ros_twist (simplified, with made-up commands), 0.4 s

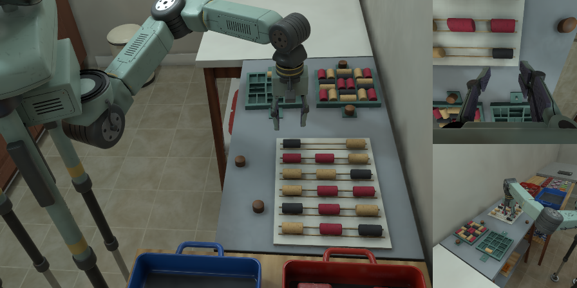R 698 -56 79, 1 0 -100, -93 36 0, 54. Base. Camera 372 -874 795, 12 74 -66, 96 -25 -11

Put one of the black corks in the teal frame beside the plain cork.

twist: {linear: {x: -0.010, y: -0.049, z: -0.031}, angular: {x: 0.01, y: 0.01, z: -0.02}}
gripper: {position: 0.054}
cmd_vel: {linear: {x: 0.000, y: 0.000}, angular: {z: 0.000}}
